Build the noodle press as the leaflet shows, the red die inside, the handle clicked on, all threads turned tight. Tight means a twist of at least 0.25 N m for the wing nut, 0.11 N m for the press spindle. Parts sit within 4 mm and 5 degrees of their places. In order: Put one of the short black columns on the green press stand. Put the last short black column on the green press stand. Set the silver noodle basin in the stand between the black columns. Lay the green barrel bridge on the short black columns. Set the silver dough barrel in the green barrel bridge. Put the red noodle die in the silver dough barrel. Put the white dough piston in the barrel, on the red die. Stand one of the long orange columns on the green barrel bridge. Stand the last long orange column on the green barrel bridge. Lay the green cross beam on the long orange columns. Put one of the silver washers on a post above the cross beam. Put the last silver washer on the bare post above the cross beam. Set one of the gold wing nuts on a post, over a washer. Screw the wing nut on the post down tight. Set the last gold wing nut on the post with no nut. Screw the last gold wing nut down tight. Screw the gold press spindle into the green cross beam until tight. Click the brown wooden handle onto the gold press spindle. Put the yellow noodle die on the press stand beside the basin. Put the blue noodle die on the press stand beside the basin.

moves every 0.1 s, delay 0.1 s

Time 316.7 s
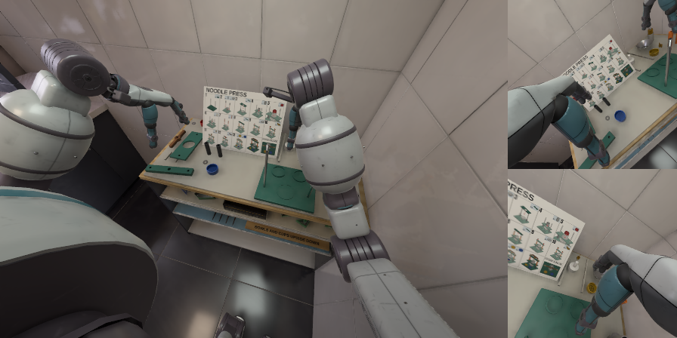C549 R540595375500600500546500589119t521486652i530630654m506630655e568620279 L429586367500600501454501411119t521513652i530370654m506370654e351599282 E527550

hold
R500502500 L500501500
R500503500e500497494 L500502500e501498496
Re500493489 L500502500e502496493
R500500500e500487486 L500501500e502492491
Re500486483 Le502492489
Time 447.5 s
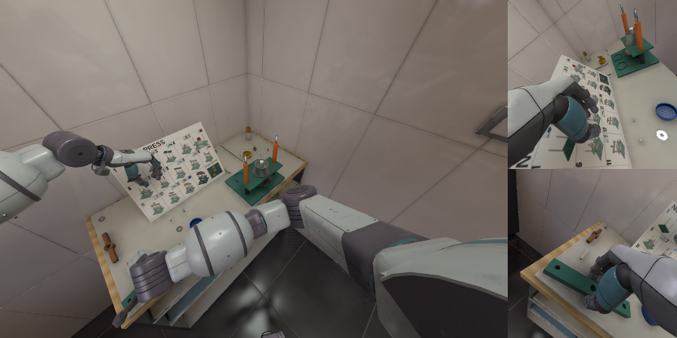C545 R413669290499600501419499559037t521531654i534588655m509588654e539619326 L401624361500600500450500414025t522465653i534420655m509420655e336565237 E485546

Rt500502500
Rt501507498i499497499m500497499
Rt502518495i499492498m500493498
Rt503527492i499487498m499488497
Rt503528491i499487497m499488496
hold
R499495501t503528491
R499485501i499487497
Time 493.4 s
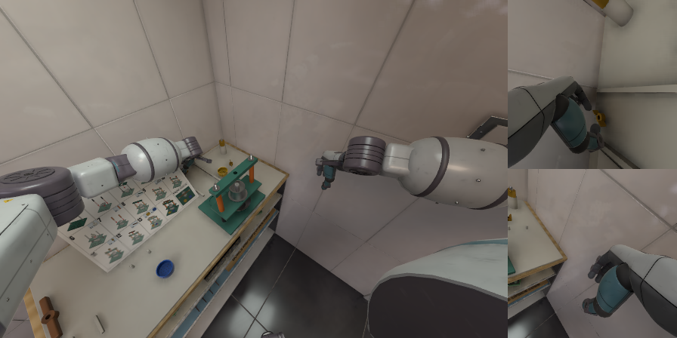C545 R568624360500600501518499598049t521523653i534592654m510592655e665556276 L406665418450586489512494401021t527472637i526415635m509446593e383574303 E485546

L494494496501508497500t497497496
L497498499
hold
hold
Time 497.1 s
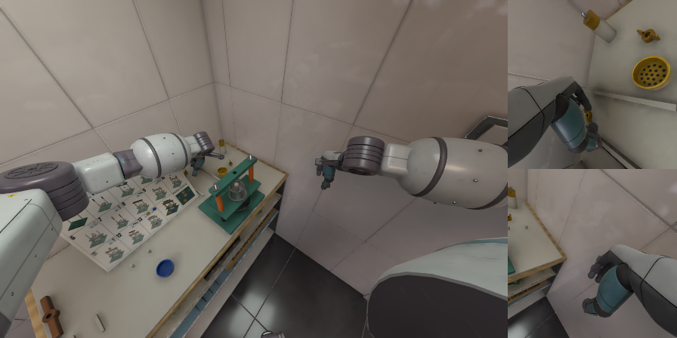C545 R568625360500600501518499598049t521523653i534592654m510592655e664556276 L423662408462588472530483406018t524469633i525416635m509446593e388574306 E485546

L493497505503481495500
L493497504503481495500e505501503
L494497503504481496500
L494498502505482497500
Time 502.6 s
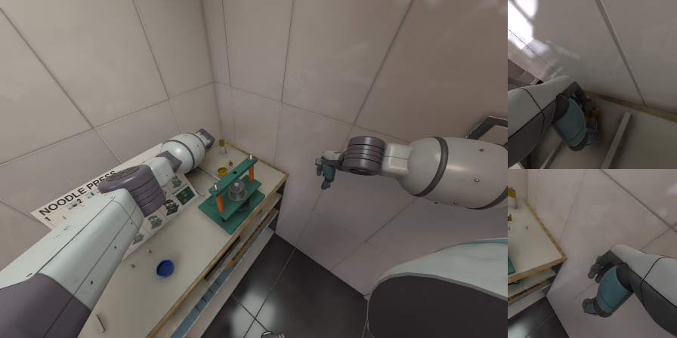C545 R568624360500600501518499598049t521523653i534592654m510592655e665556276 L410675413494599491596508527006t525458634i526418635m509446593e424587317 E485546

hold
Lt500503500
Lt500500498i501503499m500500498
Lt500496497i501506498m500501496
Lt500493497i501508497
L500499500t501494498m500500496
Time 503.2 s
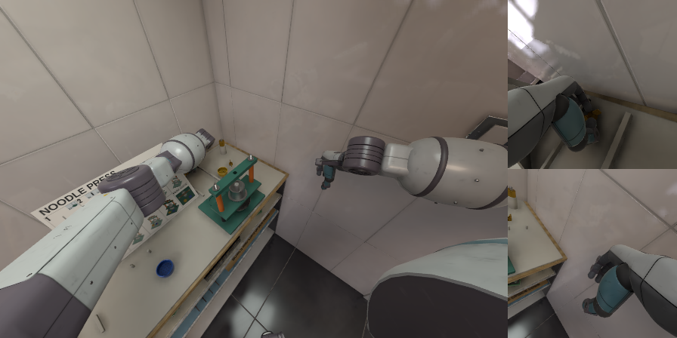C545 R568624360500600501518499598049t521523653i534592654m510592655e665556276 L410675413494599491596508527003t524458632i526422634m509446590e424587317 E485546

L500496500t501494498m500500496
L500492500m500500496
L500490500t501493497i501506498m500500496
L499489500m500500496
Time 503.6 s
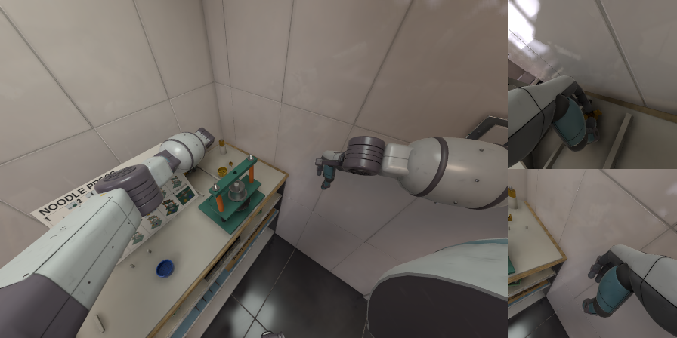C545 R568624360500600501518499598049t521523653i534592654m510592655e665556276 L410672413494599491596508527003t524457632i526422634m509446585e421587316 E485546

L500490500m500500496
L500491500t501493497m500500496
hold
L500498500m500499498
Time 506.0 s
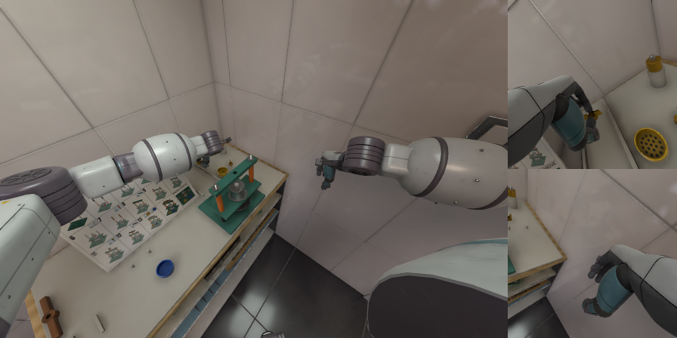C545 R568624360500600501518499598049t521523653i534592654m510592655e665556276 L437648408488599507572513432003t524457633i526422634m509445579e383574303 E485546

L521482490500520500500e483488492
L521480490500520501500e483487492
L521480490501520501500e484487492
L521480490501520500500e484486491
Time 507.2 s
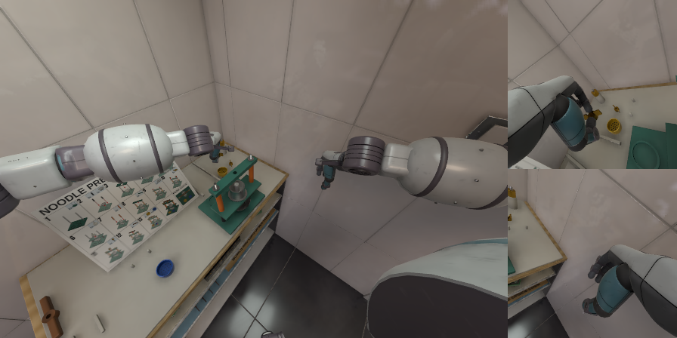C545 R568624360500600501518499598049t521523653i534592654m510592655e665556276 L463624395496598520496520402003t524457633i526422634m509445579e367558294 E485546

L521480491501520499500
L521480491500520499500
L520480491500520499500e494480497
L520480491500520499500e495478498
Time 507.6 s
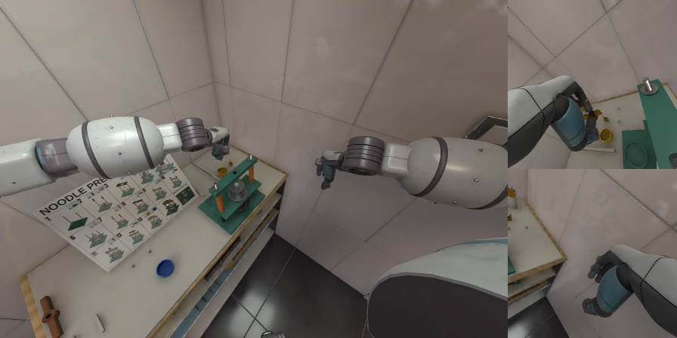C545 R568624360500600501518499598049t521523653i534592654m510592655e665556276 L472615391502598522469521407003t524457633i526422634m509445579e364552292 E485546

L520481491501520499500e497479499
L521481491500521499500
L521482491500521499500
L521483492500520498500
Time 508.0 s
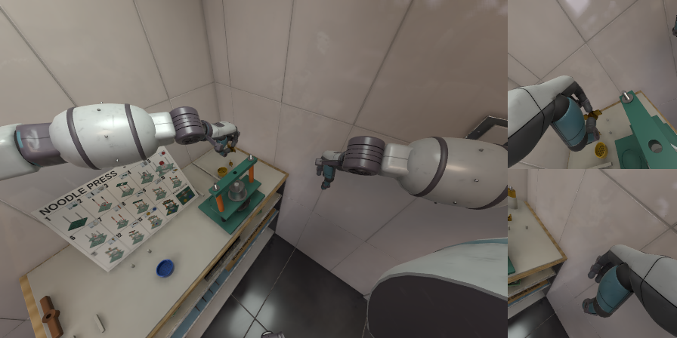C545 R568624360500600501518499598049t521523653i534592654m510592655e665556276 L481608386509597521443523421003t524457633i526422634m509445579e364543293 E485546

L521486492500520498500
L521487492500520499500
L522489491500520499500
L522493491499520499500
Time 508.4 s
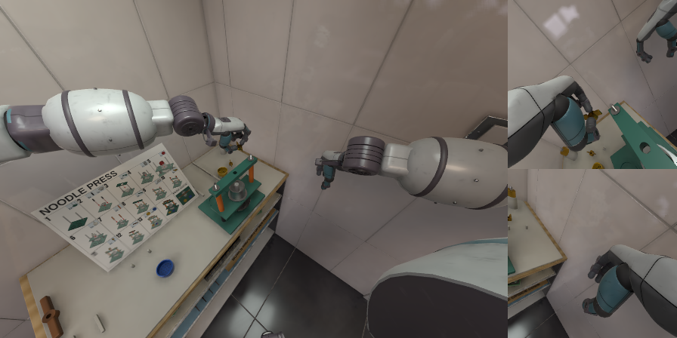C545 R568624360500600501518499598049t521523653i534592654m510592655e665556276 L490603382515597519424524440003t524457633i526422634m509445579e366535295 E485546

L521496492499518499500e511494510
L516498494500514499500e509501508
L512500496500510500500
L506501497
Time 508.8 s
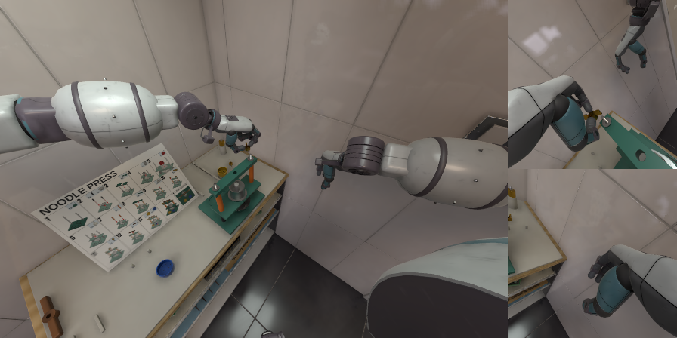C545 R568625360500600501518499598049t521523653i534592654m510592655e664557276 L497602379519597516413524457003t524457633i526422634m509445579e369535298 E485546

L502500499499502499500
hold
hold
hold
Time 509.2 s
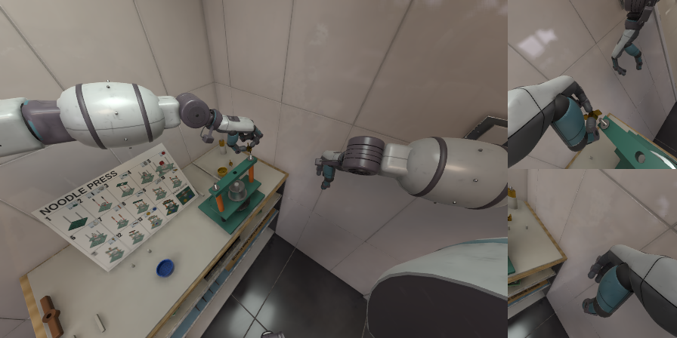C545 R568625360500600501518499598049t521523653i534592654m510592655e665556277 L497602379520597515412525459003t524457633i526422634m509445579e370536298 E485546

hold
L502503500497500501500
L504506500494500502500
L505508500494500502500
L504508499495500501500t502492497i501506498m500499499
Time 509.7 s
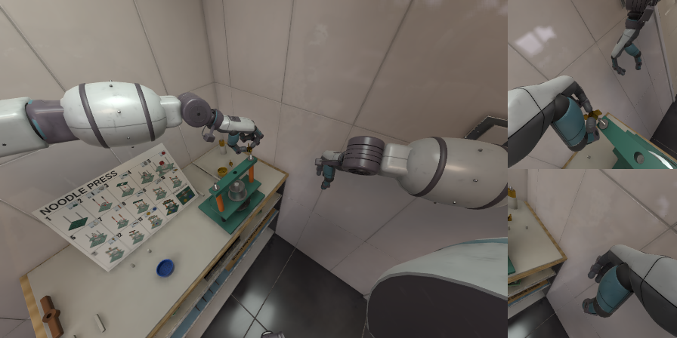C545 R568625360500600501518499598049t521523653i534592654m510592655e665557277 L498603379519598510412521457003t524457633i526422634m509445579e372537301 E485546

L502508499497500501500
L500507500
L500507500
L500507500
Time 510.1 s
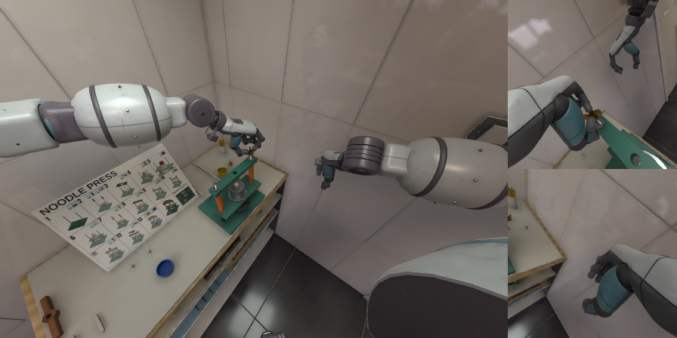C545 R568625360500600501518499598049t521523653i534592654m510592655e664556277 L499606378518598506412519457003t525456633i526421635m509444578e373538301 E485546

hold
hold
hold
hold
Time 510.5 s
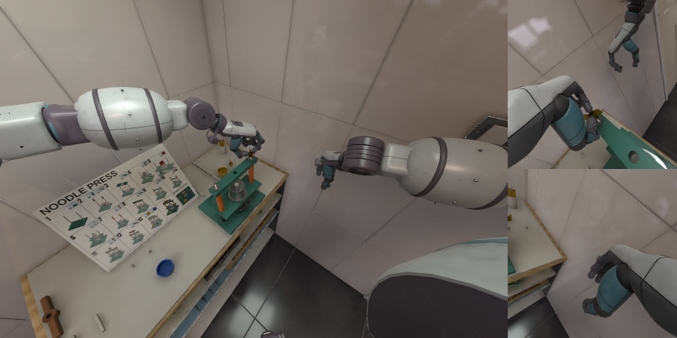C545 R568625360500600501518499598049t521523653i534592654m510592655e665556276 L499608378518598506412519457003t525457633i526422635m509444578e373539301 E485546

L500503500e500498501
L500506500
L500508501
L500507501
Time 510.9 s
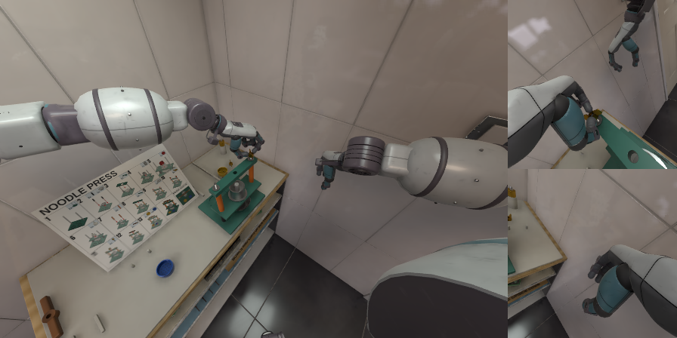C545 R568624360500600501518499598049t521523653i534592654m510592655e665556276 L499609378518598506412519457003t525457633i526422635m509444578e373539301 E485546

hold
hold
hold
L500503500t500496498i500503499
Lt500499500i500501500
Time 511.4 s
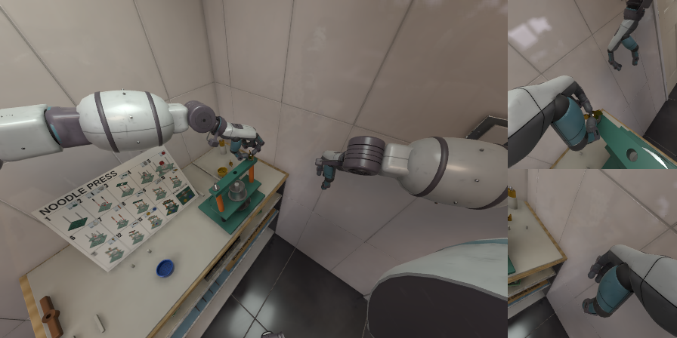C545 R568624360500600501518499598049t521523653i534592654m510592655e665556276 L499610378518598506412519457004t525457633i526422634m509444578e373540302 E485546

Lt500501500i500499500
hold
L500501500t500502500i500498500
L501500501t500502500
L502495501499500502500t500506501i499494501m500500501
L503490502499500503500t500511502i499491501m500501506
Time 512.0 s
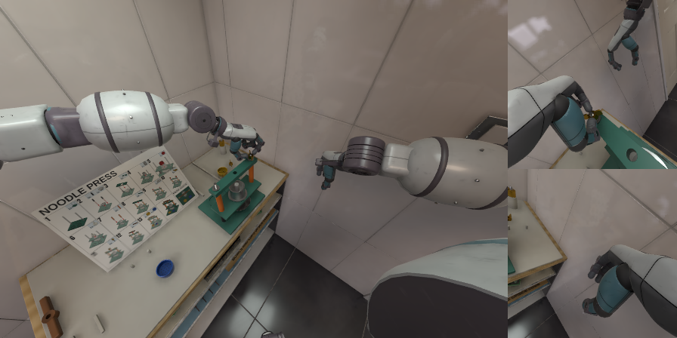C545 R569624360500600501518499598049t521523653i534592654m510592655e665556276 L499610378518598506412519457007t525459633i526420634m509444578e374539302 E485546

L504486502499500505500t499514501i498489500m500500507
L506488502498500506500t500512502i498489505m500500507
L507490503497500507500t496511506i497490510m500500507e517479511
L508495505497500508500t495511512i497492514m500501506
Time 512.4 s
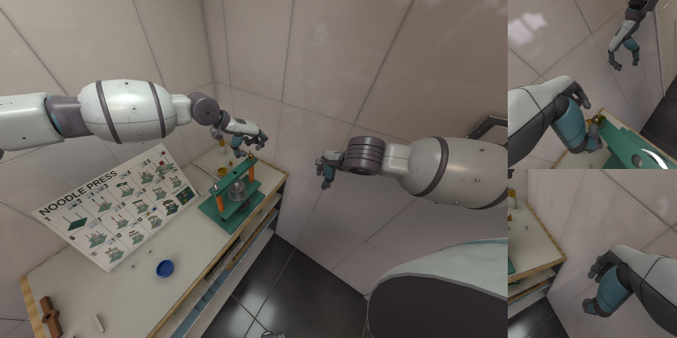C545 R568624360500600501518499598049t521523653i534592654m510592655e665556276 L501606379511599504411511456028t524474636i524406638m509445586e378532305 E485546

L509497505497500509500t497511514i498491514m500501505
L510501504497500509500t500506510i499495509
L506503503498500507500i500498503m500500502
L503505504499499504500i500501499
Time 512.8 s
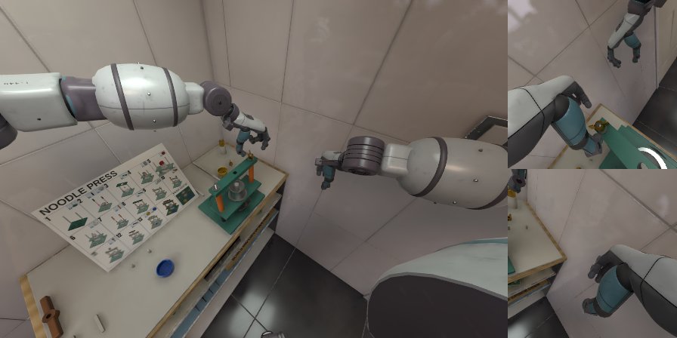C545 R568625360500600501518499598049t521523653i534592654m510592655e664556276 L504605380499600499410499456045t521486651i521396654m509446592e387527310 E485546

L502504512500496501500
L504501520500493500500t500502500
L510500522500492500500t500502501e518494510
L517500518500492500500e521490511
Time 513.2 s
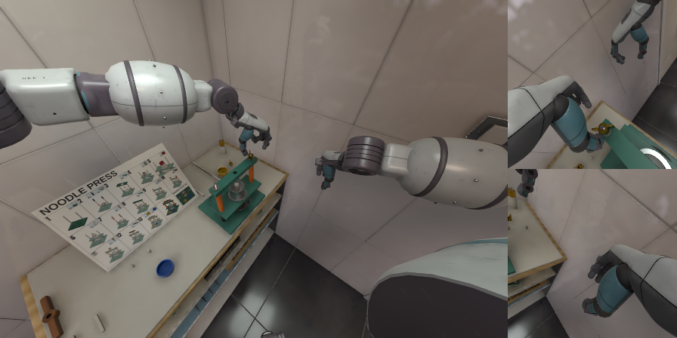C545 R569624360500600501518499598049t521523653i534592654m510592655e665556277 L505607386497600498413497451045t522486652i521397653m509446593e392526313 E485546

L521500508501491500500e520487509
L522500497501491500500t496497500
L517499488501491500500
L510500481501491500500t499496499
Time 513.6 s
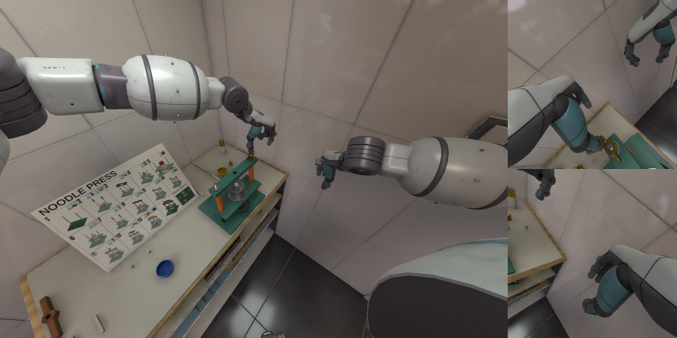C545 R568624360500600501518499598049t521523653i534592654m510592655e664556276 L513607388497600498420496440048t517489652i521397653m509446593e399521316 E485546

L499500478501491500500t502496500
L490500479500491499500t505498500e488485490
L480501485500491499500t505502500e483489488
L473502492500491500500t504508500e481493488
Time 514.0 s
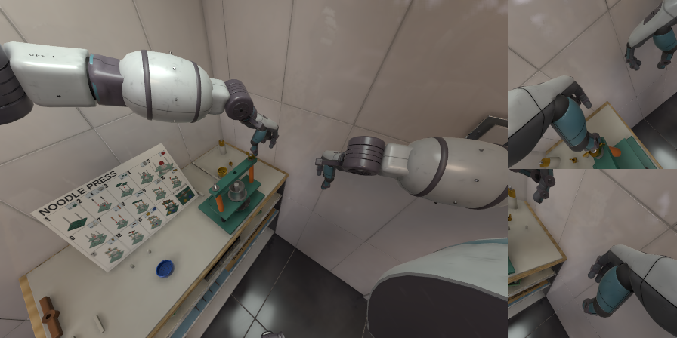C545 R568625360500600501518499598049t521523653i534592654m510592655e664556276 L512606381498600498428497431036t518477651i521397653m509446593e395515313 E485546

L470503503500491500500t501512501e483498491
L473503513500491500500t498513501e489501494
L482500523500491500500t497509500e498501499
L492499527500492500500t497506499e507501504
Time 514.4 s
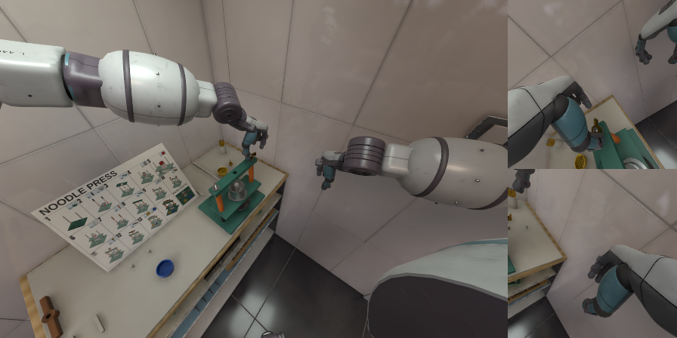C545 R569624360500600501518499598049t521523653i534592654m510592655e665556277 L502607383498600498437497422047t523489652i521397653m509446593e391514310 E485546

L504502524500492500500t496502499
L512501520500492501500t498499500
L519500511501491501500t498496500
L521500503501491500500t497493500
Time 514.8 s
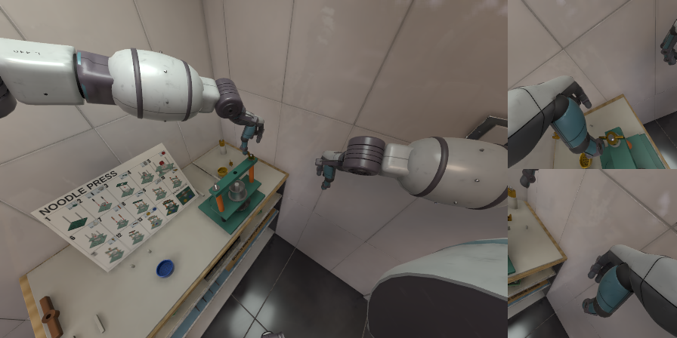C545 R568624360500600501518499598049t521523653i534592654m510592655e665556276 L504607392498600497447496416052t519494651i521397653m509446593e398515314 E485546

L519500491501491500500t498492499e515494505
L513500484501492500500t500493499e509492502
L504500478501492500500t502494500e500491498
L495502476500491500500
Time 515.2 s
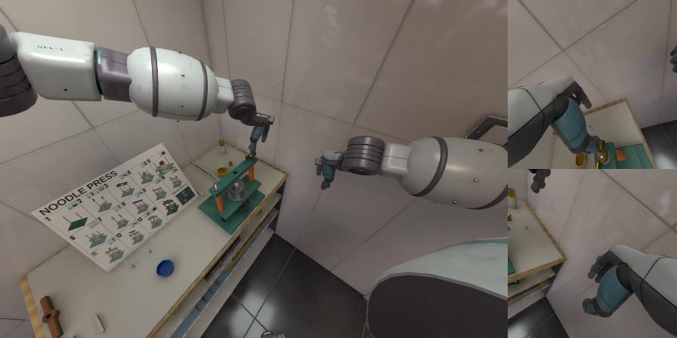C545 R568624360500600501518499598049t521523653i534592654m510592655e665556276 L510607389498600498457497410042t513484650i521397653m509446593e401512315 E485546

L484501479500491500500
L477501485500491500500t502507501
L471503495499491500500t499514502
L469503502499491500500t493521502e486499492
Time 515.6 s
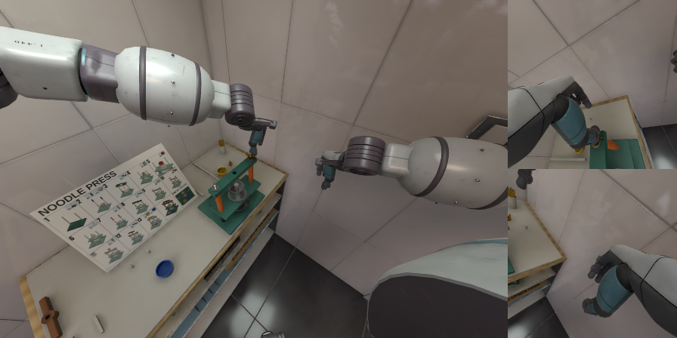C545 R568625360500600501518499598049t521523653i534592654m510592655e664556276 L504606382499600498469498405024t525466649i521397653m509446593e395511312 E485546

L475505503t489526502
Lt486530502
Lt484530501
Lt481531501
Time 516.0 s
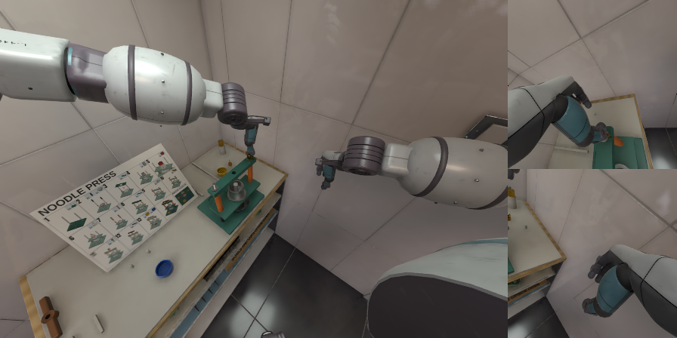C545 R568625360500600501518500598049t521523653i534592654m510592655e663556276 L500606385500600497476497403029t537471649i521397653m509446593e393511311 E485546

Lt478532500
L489508495501502502500t478530500
L490508495t478528499
L489508497501502502500t480526499
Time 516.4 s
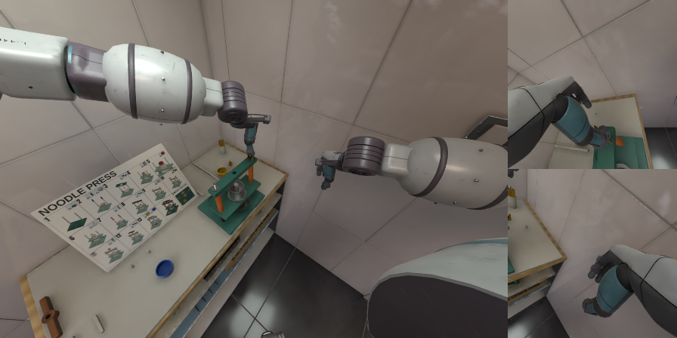C545 R568625360500600500518500598049t521523653i534592654m510592655e664556276 L499605385500600496477496403036t537477649i521397653m509446593e394510311 E485546

L486508505501499502500t481526498
L483507513501496502500t481524498
L488507519501495501500t476521498
L497507520502494501500t478512499e513504508
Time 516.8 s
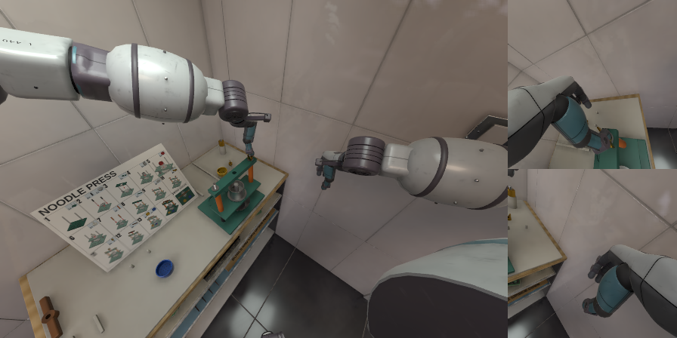C545 R568624360500600501518499598049t521523653i534592654m510592655e664556277 L497606389499600495483495402054t526495648i521397653m509446593e395512313 E485546

L513502515502493501500t496495503e521500510
L522498507502493501500t504491505e524497510
L523500495501492501500t506491504e520498508
L517501486501492500500t505490502e514497505
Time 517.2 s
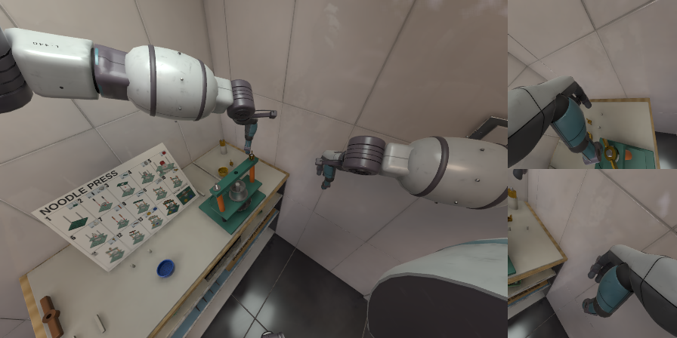C545 R568624360500600501518499598049t521523653i534592654m510592655e665556276 L502607394500600497493497400053t514495650i521397653m509446593e404512316 E485546

L508501478501491500500t506492501e507495502
L498502475500491500500t506496500e500494498
L488503476500491500500
L481501481500491500500t501505500
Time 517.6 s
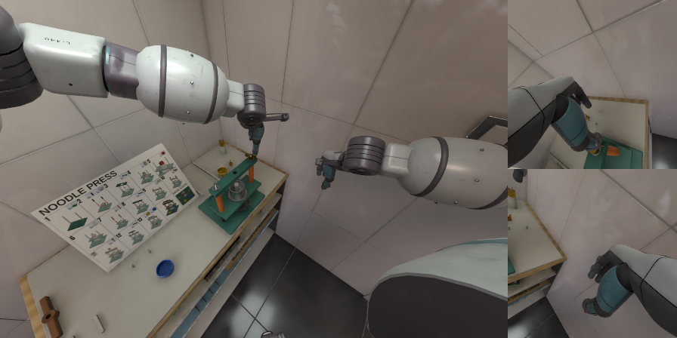C545 R568624360500600501518499598049t521523653i534592654m510592655e665556276 L504607386500600497505497400039t522480651i521397653m509446593e405510316 E485546

L474502489499491500500t498507500
L471502499499491500500t497508500e486498493
L472502510500491500500t495506500
L479501518500492501500t495502500
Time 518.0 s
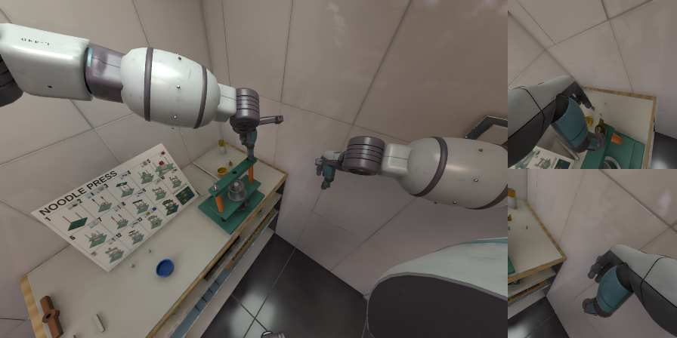C545 R568624360500600501518499598049t521523653i534592654m510592655e664556277 L495608384501600497518497402047t524489651i521397653m509446593e399510314 E485546

L490501522500492501500t495498500
L501500523500491500500
L512500518500491500500t499496499e523502511
L518500511500492500500t500495499e526500512
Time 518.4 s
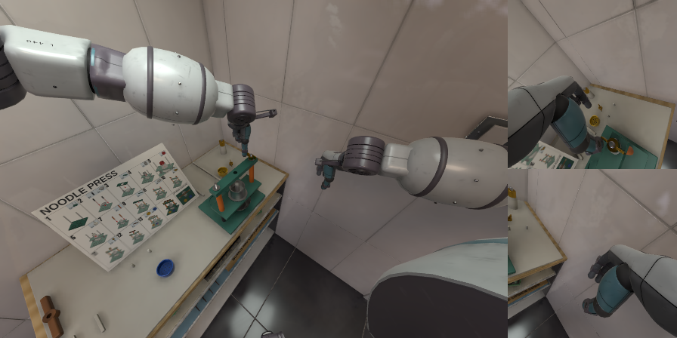C545 R568624360500600501518499598049t521523653i534592654m510592655e665556277 L492608392501600497530497405048t517490652i521397653m509446593e404511316 E485546

L521500499501492501500
L519501490501491500500t501497500
L514501481500491500500t502498500
L506501475500491500500t502500501
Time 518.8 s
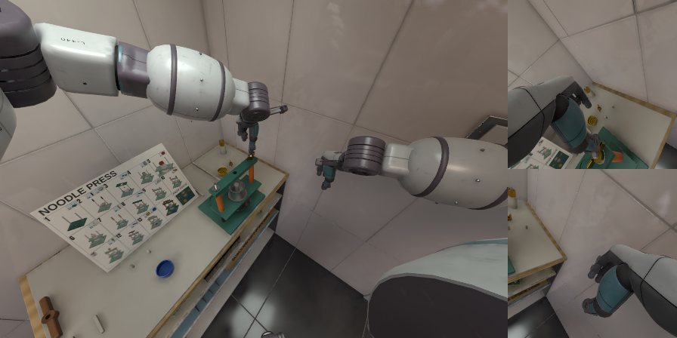C545 R568624360500600501518499598049t521523653i534592654m510592655e665556276 L499607391502600497541497409041t516482650i521397653m509446593e411511319 E485546

L496502473500491500500t502502501e499494497
L486502475500491500500t499508501
L477503481499491501500t494511501
L472503490499492501500t493509500
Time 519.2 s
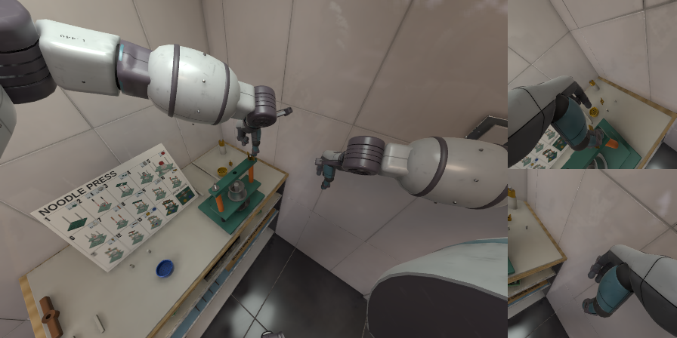C545 R568625360500600501518499598049t521523653i534592654m510592655e664557276 L497608382502600498552497415039t525480651i521397653m509446593e408509318 E485546

L471502502499492501500t492506500
L475501512500492500500t497501500e493500497
L487501520e502501501
L500500522t500498500
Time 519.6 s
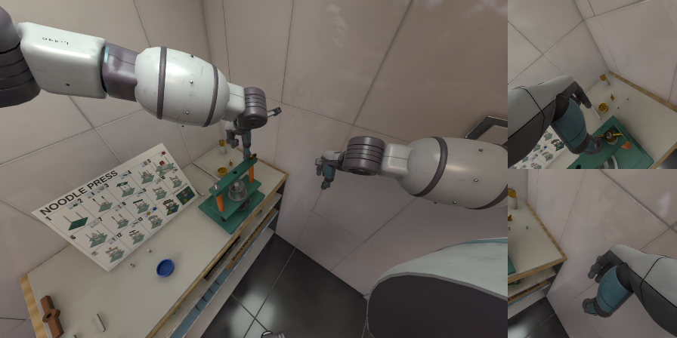C545 R569624360500600501518499598049t521523653i534592654m510592655e665556277 L487608384502600498562497422048t517490652i521397653m509446593e406510317 E485546

L511500520t501497500
L516500516t502496500
L512500509t503496500
Lt503496500
